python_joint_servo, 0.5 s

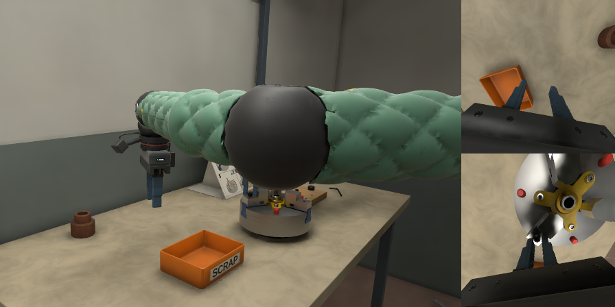R joints 81 11 -83 89 -99 95 -36, 757 174 127, 0 -1 -100, -91 -41 0, 16. L joints 91 57 -93 89 90 -87 92, 850 450 151, 0 0 -100, 87 -50 0, 46. Torso joints 688. Base. Camera 208 1048 451, 57 -80 -21, -81 -59 5
right.servo_j([1.416, 0.189, -1.457, 1.560, -1.736, 1.654, -0.635])
right.gripper.move(0.016)
left.servo_j([1.591, 1.000, -1.632, 1.559, 1.567, -1.518, 1.608])
left.gripper.move(0.046)
torso.move(0.688)
base.move(0.000, 0.000, 0.000)

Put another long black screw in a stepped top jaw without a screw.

right.servo_j([1.440, 0.198, -1.488, 1.569, -1.714, 1.628, -1.254])
right.gripper.move(0.001)
